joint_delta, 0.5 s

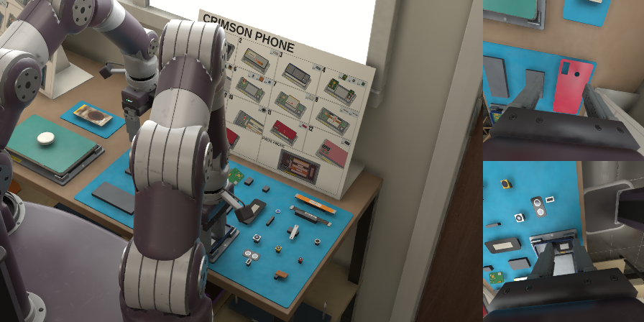R joints -23 30 24 115 1 11 -67, 351 -68 37, 0 0 -100, -100 2 0, 38. L joints 3 45 15 81 0 39 -95, 525 217 68, 0 0 -100, 100 -2 0, 78. Torso joints 716. Base. Camera -397 -586 1066, 63 38 -67, 52 -85 1

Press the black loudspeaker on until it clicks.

R493495497502500506507498
